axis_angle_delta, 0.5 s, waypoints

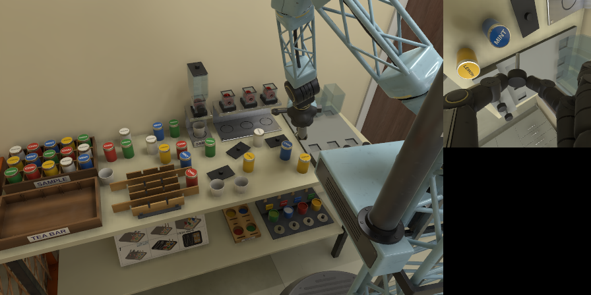R 539 100 167, 37 -30 -88, 87 -22 44, 24, tips 0 -25 175, 30 103 174, 0 22 177, -30 103 173. Base. Camera -402 600 962, 73 -15 -66, -19 -98 1

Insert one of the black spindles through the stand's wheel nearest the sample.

position: 5.8 10.8 -0.1; rotation: 0.54 -0.71 -0.44 37.6; gripper: 0.9; thumb: 0.0 1.0 -0.3; index: 0.0 0.6 -0.4; middle: 0.0 -1.5 -0.5; ring: 0.0 -0.3 0.2
base: 0.0 0.0 0.0
